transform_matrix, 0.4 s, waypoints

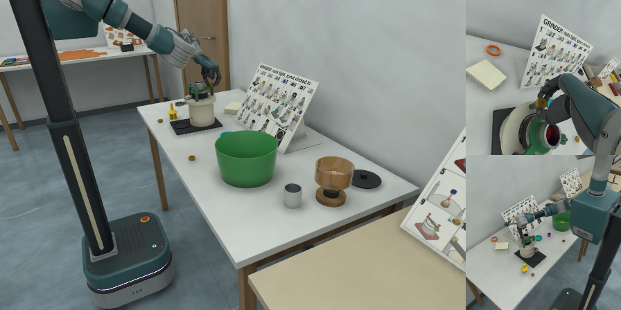R 544 54 937, -1 -2 -100, 78 -63 0, 18, tips 13 31 124, 24 63 124, 6 64 124, -10 43 56, -22 42 51. Base. Camera 29 -1288 1333, 36 80 -48, 90 -43 -4
matrix: 0.631 0.776 -0.012 0.544 0.776 -0.631 -0.015 0.054 -0.019 0.001 -1.000 0.937; gripper: 0.018; thumb: 0.013 0.031 0.124; index: 0.024 0.063 0.124; middle: 0.006 0.064 0.124; ring: -0.010 0.043 0.056; little: -0.022 0.042 0.051
base: 0.000 0.000 0.000

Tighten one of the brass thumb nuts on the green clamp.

matrix: 0.632 0.775 -0.013 0.545 0.775 -0.632 -0.018 0.053 -0.023 0.001 -1.000 0.939; gripper: 0.003; thumb: 0.015 0.038 0.121; index: 0.023 0.061 0.123; middle: 0.006 0.061 0.123; little: -0.021 0.041 0.052
base: 0.000 0.000 -0.001
